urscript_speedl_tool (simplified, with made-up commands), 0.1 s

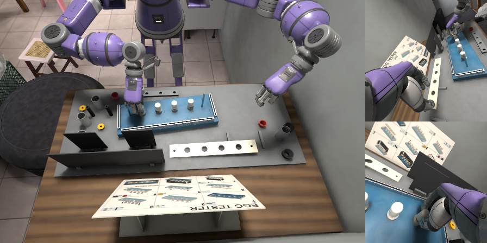R -165 693 461, 0 100 0, -15 0 -99, 18, tips 14 29 124, 24 62 126, 6 62 125, -10 43 56. L 294 563 415, 0 100 0, 82 0 57, 34, tips 15 -22 125, 23 -72 126, 6 -71 125, -10 -40 66. Base. Camera 797, 1 87 49, 100 -1 0

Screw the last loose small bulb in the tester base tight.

right: speedl(in_tool([0.000, 0.000, 0.000, 0.05, -0.03, -0.91]), a=5)
right: rq_move(205)
right: set_thumb([-0.005, -0.025, 0.000])
right: set_index([0.000, 0.000, 0.000])
right: set_middle([0.000, 0.000, 0.000])
right: set_ring([0.000, 0.000, 0.000])
left: speedl(in_tool([0.000, 0.000, 0.000, 0.00, 0.00, 0.00]), a=5)
left: rq_move(165)
left: set_thumb([0.000, 0.000, 0.000])
left: set_index([0.000, 0.000, 0.000])
left: set_middle([0.000, 0.000, 0.000])
left: set_ring([0.000, 0.000, 0.000])
set_base([0.000, 0.000, 0.00])
